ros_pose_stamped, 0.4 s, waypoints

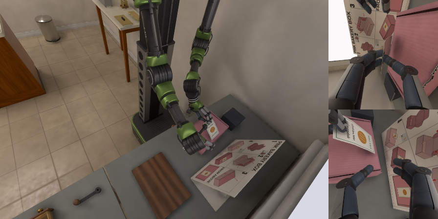R 598 -132 159, 30 70 -64, 92 -5 38, 44, tips 0 -31 145, 12 30 147, -12 30 146. L 506 -33 159, 93 11 -35, -34 -4 -94, 0, tips 0 6 144, 12 -6 146, -12 -6 146. Base. Camera 698 -589 887, -43 42 -80, 57 81 11
right_pose: {position: {x: 0.5981, y: -0.1323, z: 0.1588}, orientation: {x: -0.602, y: -0.678, z: -0.401, w: 0.132}}
right_gripper: {position: 0.0438}
right_thumb: {thumb_x: 0.0000, thumb_y: -0.0310, thumb_z: 0.1454}
right_index: {index_x: 0.0115, index_y: 0.0299, index_z: 0.1466}
right_middle: {middle_x: -0.0115, middle_y: 0.0299, middle_z: 0.1464}
left_pose: {position: {x: 0.5058, y: -0.0333, z: 0.1594}, orientation: {x: -0.613, y: 0.545, z: -0.380, w: 0.427}}
left_gripper: {position: 0.0000}
left_thumb: {thumb_x: 0.0000, thumb_y: 0.0061, thumb_z: 0.1439}
left_index: {index_x: 0.0115, index_y: -0.0058, index_z: 0.1463}
left_middle: {middle_x: -0.0115, middle_y: -0.0063, middle_z: 0.1460}
base: {forward: 0.0000, left: 0.0000, turn_left: 0.000}

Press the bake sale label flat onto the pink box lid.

right_pose: {position: {x: 0.6027, y: -0.1172, z: 0.1488}, orientation: {x: -0.584, y: -0.701, z: -0.390, w: 0.127}}
right_gripper: {position: 0.0435}
right_thumb: {thumb_x: 0.0000, thumb_y: -0.0305, thumb_z: 0.1454}
right_index: {index_x: 0.0115, index_y: 0.0292, index_z: 0.1465}
right_middle: {middle_x: -0.0115, middle_y: 0.0296, middle_z: 0.1463}
left_pose: {position: {x: 0.4918, y: -0.0357, z: 0.1294}, orientation: {x: -0.638, y: 0.566, z: -0.347, w: 0.389}}
left_thumb: {thumb_x: 0.0000, thumb_y: -0.0059, thumb_z: 0.1380}
left_index: {index_x: 0.0115, index_y: 0.0065, index_z: 0.1404}
left_middle: {middle_x: -0.0115, middle_y: 0.0049, middle_z: 0.1406}
